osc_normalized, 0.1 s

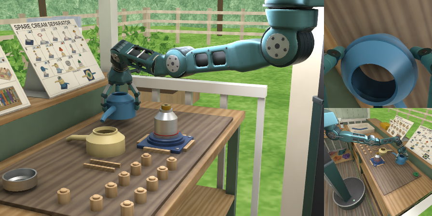R 476 -570 97, 2 -19 -98, -6 98 -20, 121, tips 0 -70 153, 60 34 153, -58 33 153. Base. Camera 546 991 491, -14 -96 -26, -99 15 0

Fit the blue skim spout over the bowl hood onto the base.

[0.001, 0.000, 0.076, 0.000, 0.000, 0.000, -0.43, 0.000, 0.000, 0.000, 0.000, 0.000, 0.000, 0.000, 0.000, 0.000, 0.000, 0.000, 0.000]
